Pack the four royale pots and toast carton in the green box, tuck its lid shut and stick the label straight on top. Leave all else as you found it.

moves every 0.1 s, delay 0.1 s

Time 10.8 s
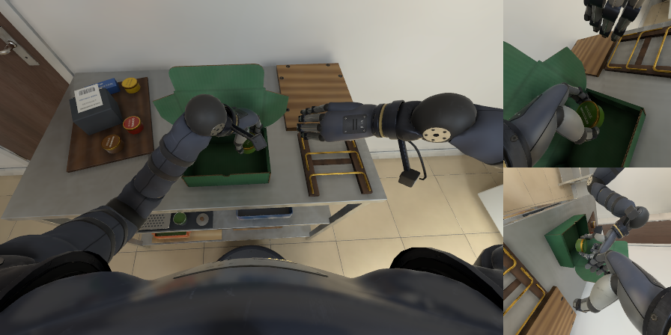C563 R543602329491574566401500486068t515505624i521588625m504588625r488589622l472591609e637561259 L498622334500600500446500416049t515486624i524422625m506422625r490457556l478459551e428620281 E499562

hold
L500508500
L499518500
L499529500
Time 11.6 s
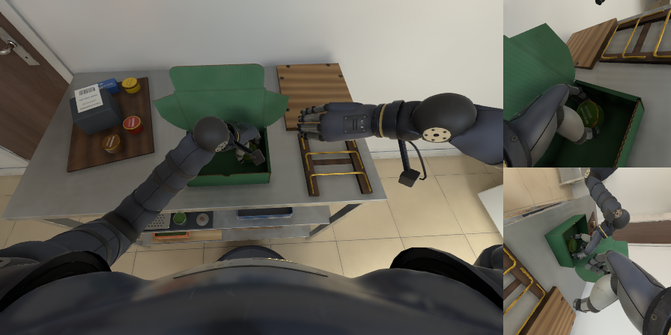C563 R543602329491574566401500486068t515505624i521588625m504588625r488589622l472591609e637561259 L498638334500600500445500416049t515486624i524422625m506422625r490457556l478459551e425623272 E499562

L500510500t500481497i499509499m500511497
Lt500493499i500503499m500504499
Lt500501500i500499500m500499500
L500500500t500502500i500498500m500498500
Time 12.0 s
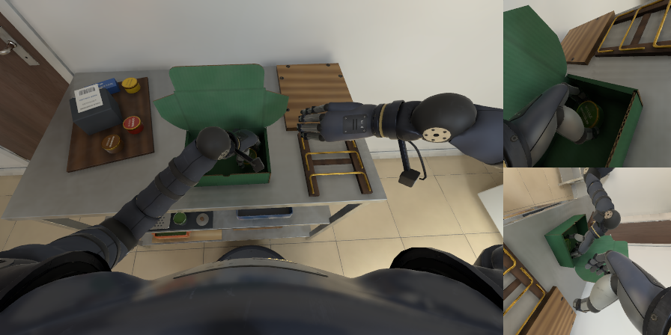C563 R543602329491574566401500486068t515505624i521588625m504588625r488589622l472591609e637561259 L498643334500600500446500416050t515487624i524422625m506422625r490457556l478459551e424624270 E499562

Lt500503500i500497500m500497500
Lt500503500i500496500m500496500
Lt500507500i500492500m500492500r500502503l500500503
Lt500505500r500502506l500501503
Lr500500505l501502506
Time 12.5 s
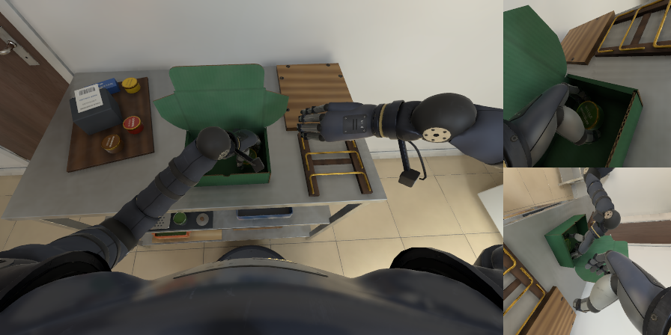C563 R543602329491574566401500486068t515505624i521588625m504588625r488589622l472591609e637561259 L498644334500600500446500416064t515493624i524414625m506414625r490458558l478459553e424624270 E499562

Lr500500503
Lr500500502l500500503
Lr500500502l500500502
Lt500499500r500500502
Lr500500502
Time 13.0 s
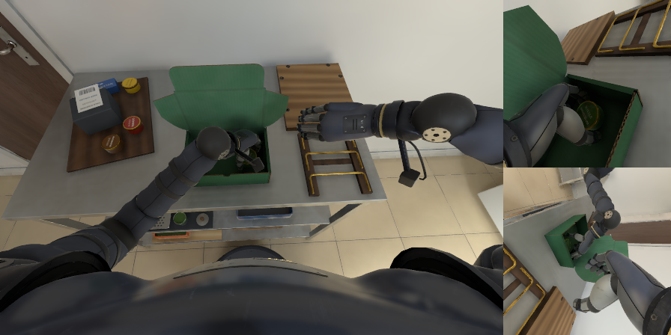C563 R543602329491574566401500486068t515505624i521588625m504588625r488589622l472591609e637561259 L498643334500600500446500416068t515495624i524412625m506412625r490459564l478461559e424624270 E499562

Ll500500501
L500499500r500501501
L499490500r500501501
L500479500
L500467500
L498458500t500503500i500498500m501497500
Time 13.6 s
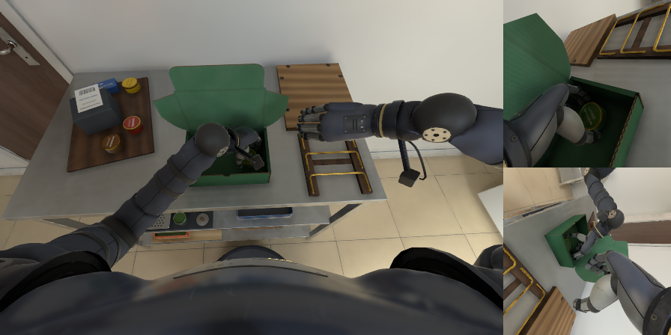C563 R543602329491574566401500486068t515505624i521588625m504588625r488589622l472591609e637561259 L498639334500600500446500416067t515494624i524412625m506412625r490460566l478461560e425624271 E499562

L489458498
L477464497499501501500t500502500m500498500
L460478496499502501500
L447492495500502500500
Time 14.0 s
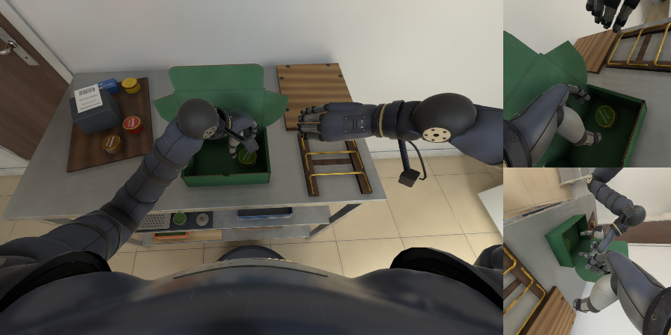C563 R543602329491574566401500486068t515505624i521588625m504588625r488589622l472591609e636561259 L493621333500600500445500416072t515497624i524410625m506410625r490460566l478461560e424620279 E499562

L441499494
L440499493500502500500
L441499493
L442499494499502500500e459484465
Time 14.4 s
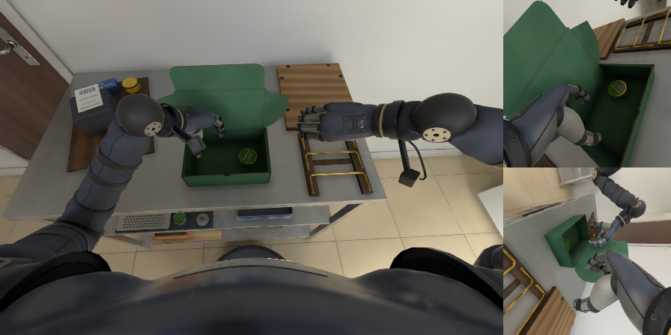C563 R543601329491574566401500486068t515505624i521588625m504588625r488589622l472591609e637561259 L468619331500600501443500418072t515497624i524410625m506410625r490460566l478461560e404616268 E499562

L442499494e464482464
L442500495e467480463
L442500499500497501500e473481466
L442500504500493501500e481485472
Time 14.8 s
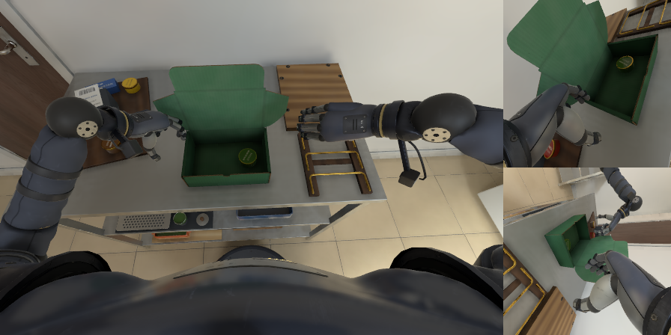C563 R543602329491574566401500486068t515505624i521588625m504588625r488589622l472591609e637561259 L442619328500600500441500419072t515497624i524410625m506410625r490460566l478461560e387608252 E499562

L443501511500487500500e489491480
L444503517500480500500
L446504522500476501500
L448505525500474501500
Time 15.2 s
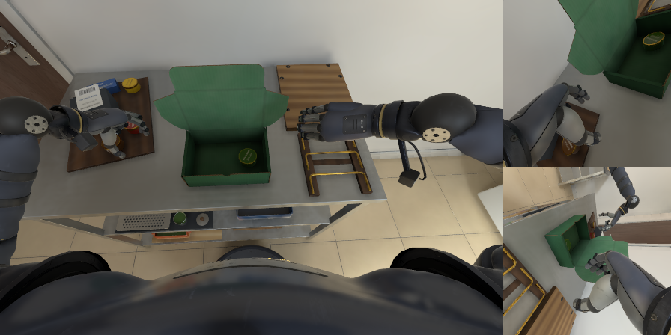C563 R543602329491574566401500486068t515505624i521588625m504588625r488589622l472591609e637561259 L417619332501600500458501409072t515497624i524410625m506410625r490460566l478461560e381603243 E499562

L450512525500477500500
L454520523500482501500
L464522518500488501500
L476518513500494501500
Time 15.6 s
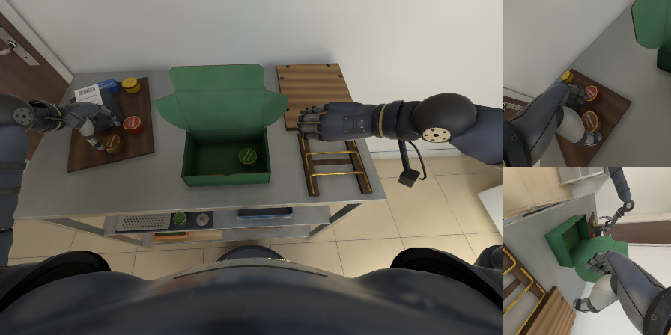C563 R543602329491574566401500486068t515505624i521588625m504588625r488589622l472591609e637561259 L394624343501600500490500400072t515497624i524410625m506410625r490460566l478461560e382604245 E499562

L489510506
L498503502
hold
L501500500500499500500
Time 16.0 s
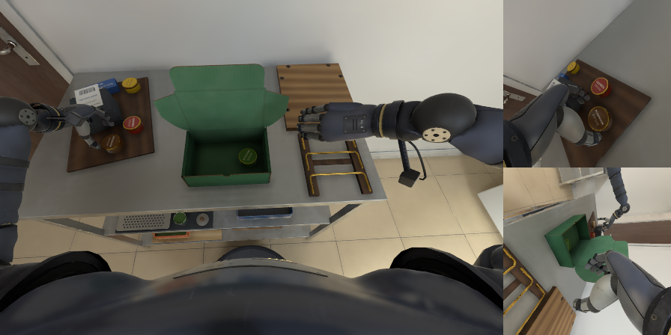C563 R543602329491574566401500486068t515505624i521588625m504588625r488589622l472591609e637561259 L388629346500600500496500400072t515497624i524410625m506410625r490460566l478461560e382604246 E499562

hold
hold
L500508500
L500516500
